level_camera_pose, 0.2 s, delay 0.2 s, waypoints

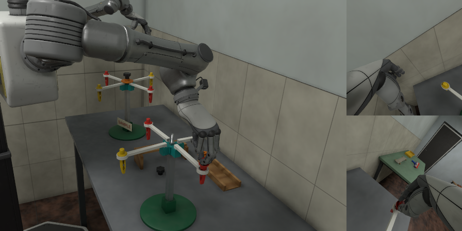R 99 408 702, 3 100 -2, 54 -3 -84, 4, tips 17 41 134, 26 62 136, 7 59 136, -12 47 60. L -162 273 1638, 0 100 0, -80 0 -60, 104, tips 9 10 133, 25 -112 135, 7 -113 135, -11 -113 131. Base. Camera 705, 2 39 92, 100 -5 0
R525602425503600498554497416004t500500500i500500500m500500500r500500500 L459568660500600500420500440104t500500500i500500500m500500500r500500500 B500500500

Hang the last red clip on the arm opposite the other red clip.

R525605425503600496554495416006t500499500i500501500m500501500 L459569660500600500420500440104 B500501500
